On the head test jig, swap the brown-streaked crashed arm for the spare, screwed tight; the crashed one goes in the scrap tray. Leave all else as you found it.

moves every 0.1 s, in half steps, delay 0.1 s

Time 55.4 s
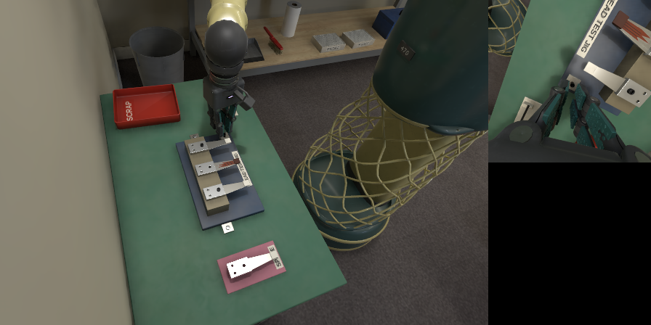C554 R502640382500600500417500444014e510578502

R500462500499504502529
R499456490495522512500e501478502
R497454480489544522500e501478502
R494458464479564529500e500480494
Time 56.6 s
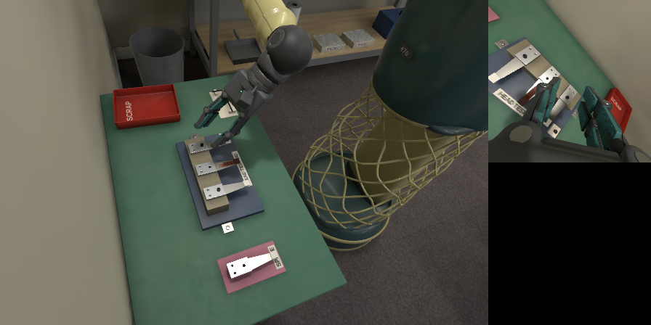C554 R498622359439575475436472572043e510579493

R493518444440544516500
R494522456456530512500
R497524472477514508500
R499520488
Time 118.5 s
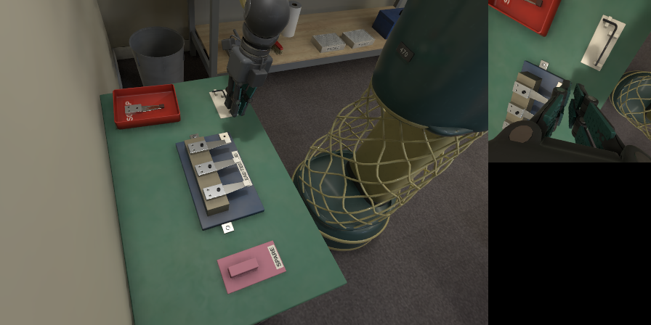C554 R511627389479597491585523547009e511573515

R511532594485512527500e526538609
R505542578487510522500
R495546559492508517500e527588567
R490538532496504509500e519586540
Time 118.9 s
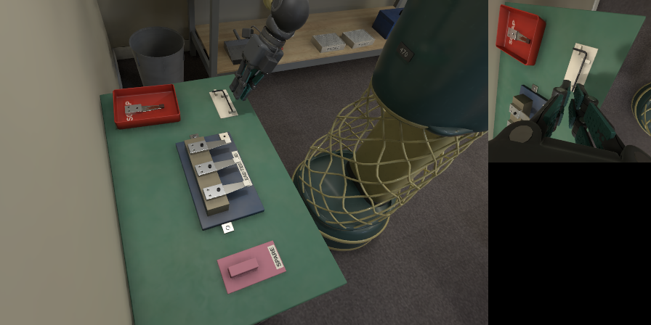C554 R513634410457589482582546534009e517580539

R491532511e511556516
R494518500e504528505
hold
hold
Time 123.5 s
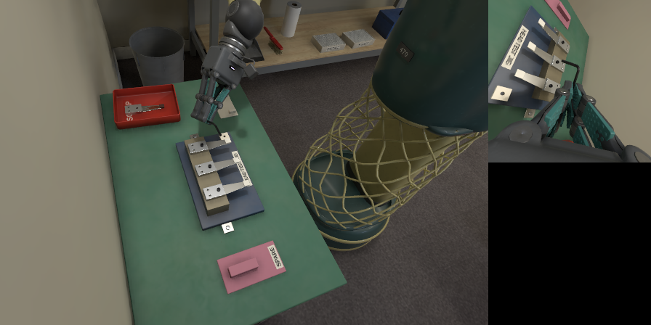C554 R492621368467558426437428472003e516555528

R479516439510452559500
R483522445507470542500
R488524462502484524500
R492524479
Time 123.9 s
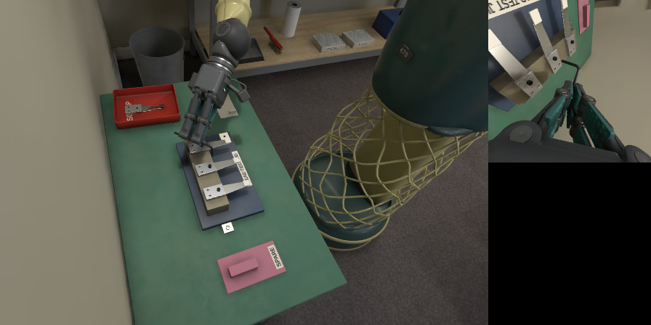C554 R487624356469551419481414453003e514552516

R496516493
hold
hold
hold
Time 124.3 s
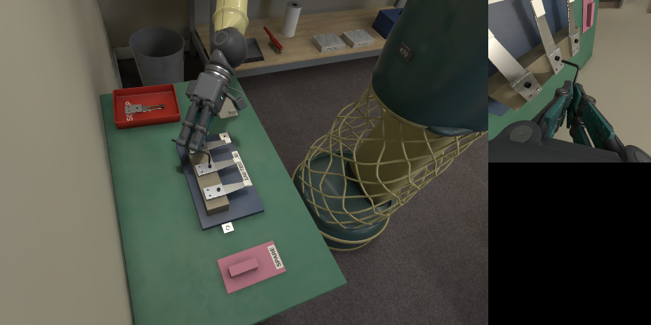C554 R486627354469550419483413454003e513556514

R502502499
R501504498
R501506498
R500506500
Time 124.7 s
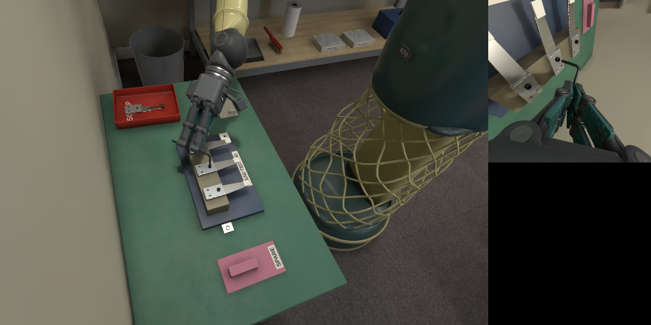C554 R487627354469550419483413454003e513556514

R500506500
R500506500
hold
R502502499
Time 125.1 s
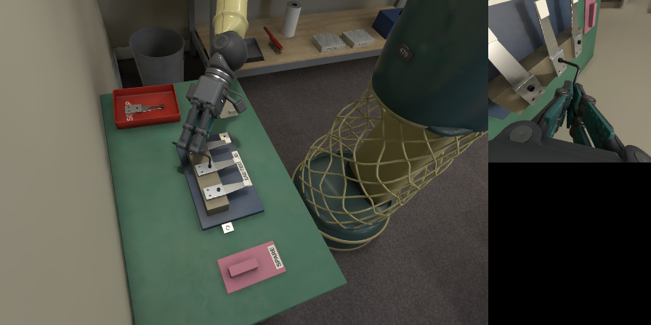C554 R487629354469550419482413454003e513558514

R502504499
hold
R499506498
R499498498
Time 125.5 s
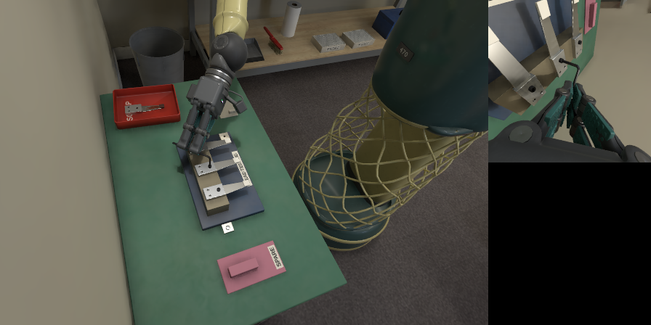C554 R487629354469549419482413454003e512559514

hold
hold
hold
hold
R502500499
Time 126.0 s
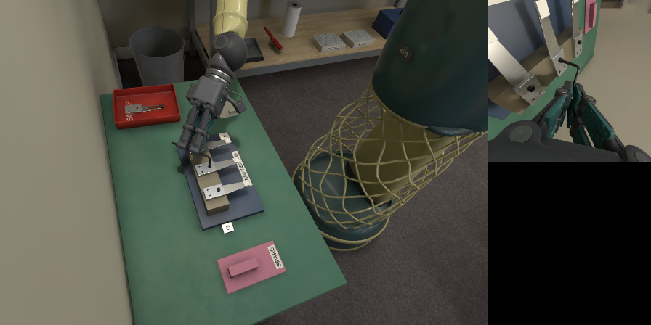C554 R487629354469550419482413454003e513558513

hold
R499502498498500501500
R498504499
R499504498
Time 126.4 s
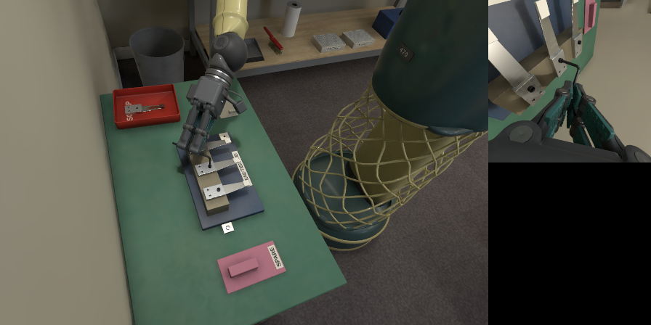C554 R487629354470549418483413454003e512559514

R501502498
R504500499
hold
R502500501
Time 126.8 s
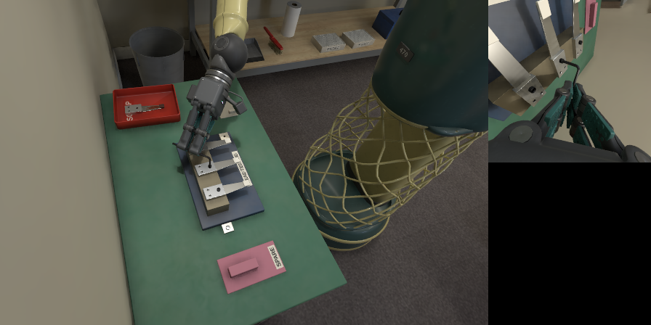C554 R487629354469549418483413454003e512560514

R501500502
R500500500500498500500
R498500501
R498500499
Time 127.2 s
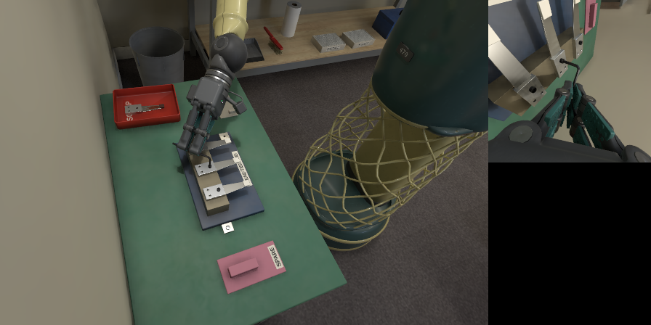C554 R487629354470549418483413454003e512560514

hold
R501498498
hold
hold
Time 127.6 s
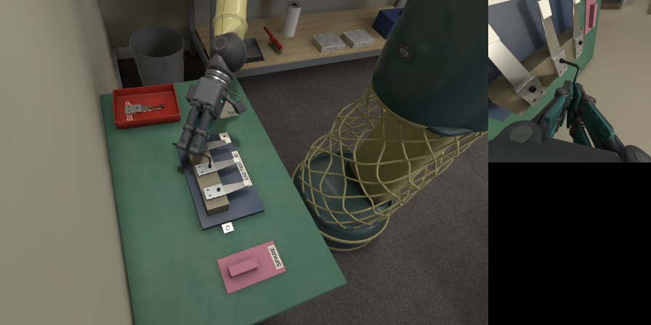C554 R487629354470549418483413454003e512559514

hold
R500502500
hold
R500502500
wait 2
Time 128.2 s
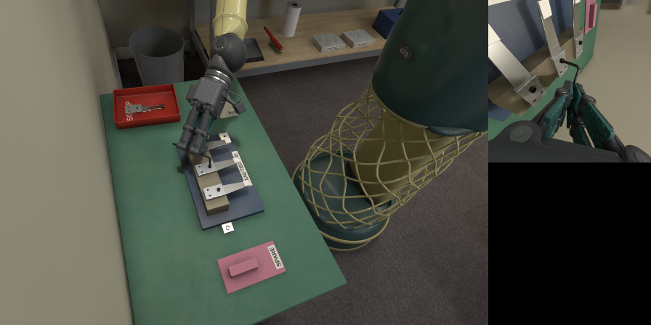C554 R487629354470549418483413454003e512560514

R502502499500504500500
R505504503500512500500
R508504506501520502500
R508504508502528499500
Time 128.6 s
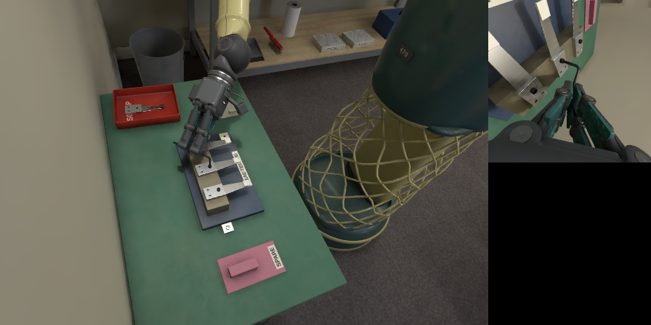C554 R487629355465548420480412456003e512562515

R511504509502534499500
R513504509502536499500
R515504508502536499500
R514504506502536499500
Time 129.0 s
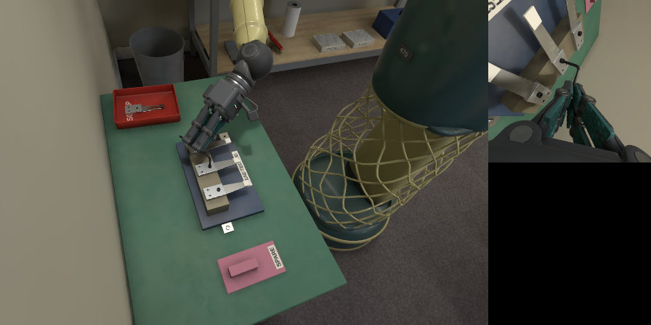C554 R489629357445548432470412462003e511570513

R516504506499536498500
R516502504499536498500
R518502504501536498500
R518502504501536498500
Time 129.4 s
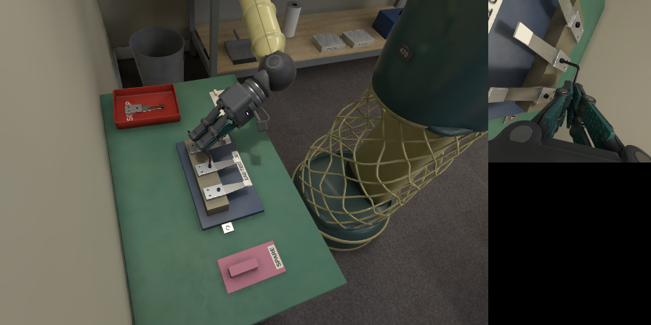C554 R492629359429548449461412472003e510572505

R519502501499538498500
R519502501499538498500
R520500499498538499500
R520500499498536499500
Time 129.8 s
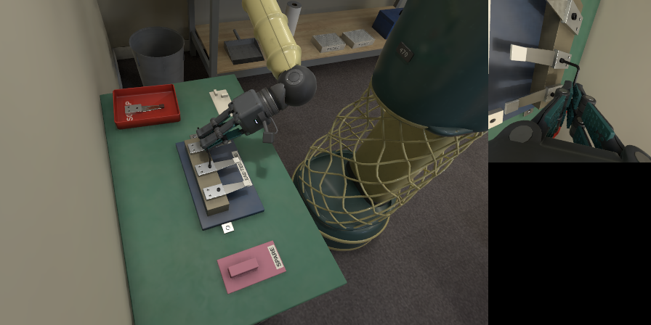C554 R496629360418549471454413483003e510573491

R520500497498536499500
R522500496498538499500
R519500495498534499500
R517500493498526499500
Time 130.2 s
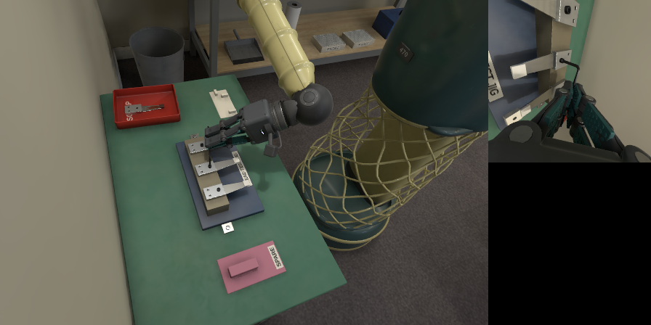C554 R499630360413549495451413496003e511575476

R513500494496518499500
hold
hold
R499500498496486499500
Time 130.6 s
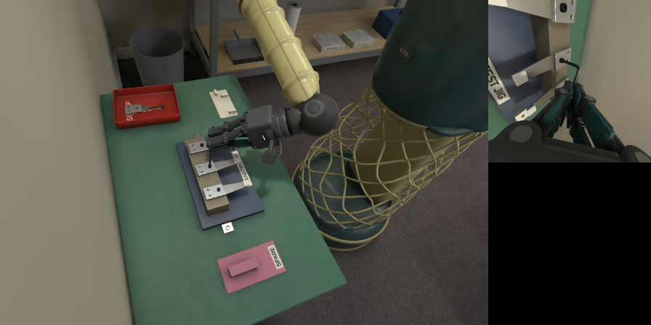C554 R500630360413549504451413501003e512577469

R495498497496476499500
R497494497498480499500
R501486496
R505480495
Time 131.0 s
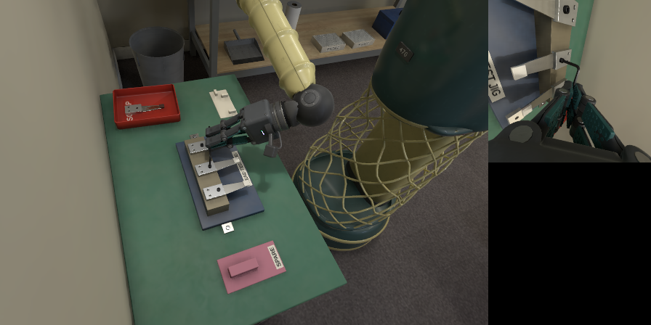C554 R499629360413549494451413496003e511575475

R505478495
R501488502498500501500
hold
hold
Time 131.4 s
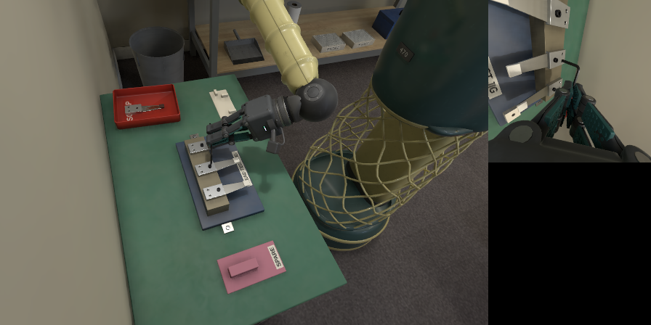C554 R500626360413549493451413496003e511573476

hold
R489498497
R475498492501496498500
R468498490504480491500e496496532
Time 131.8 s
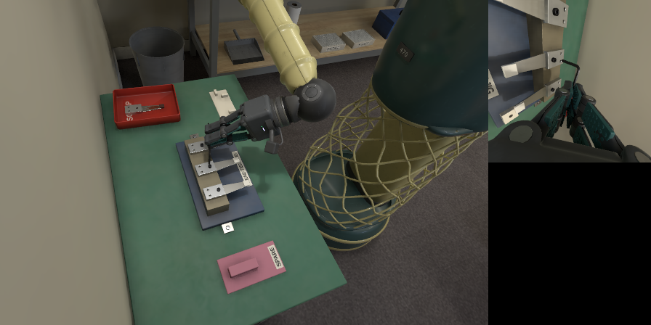C554 R498626359413549493451413496003e511573476

R468496488506462484500e492490569
R473494491505440482500e491486604
R479496491505422480500e494490624
R483498492499416488500e499514633
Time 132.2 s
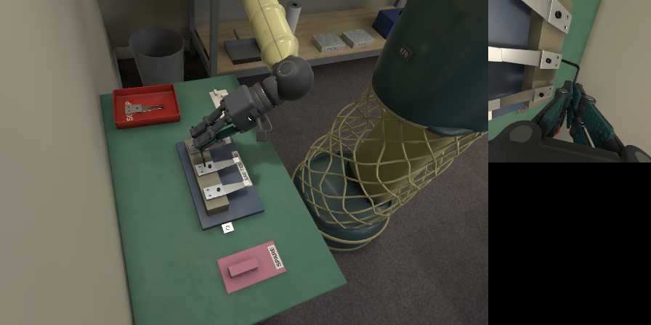C554 R491625357426559468447419474003e510571488

R485496492491416498500e505522623
R486498494487424506500e507520604
R486498495484436509500
R490502494482450511500
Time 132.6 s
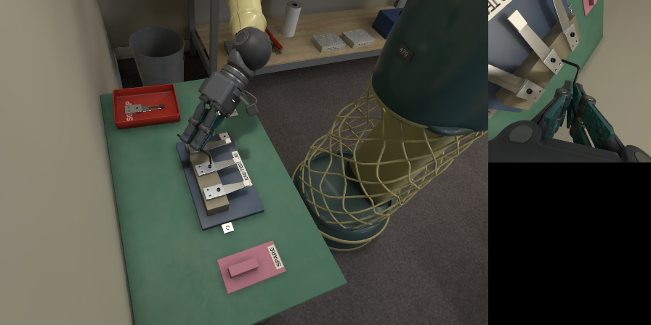C554 R488625355455557431468418453003e511573512

R493506496488468509500
R496508499493484504500
hold
hold
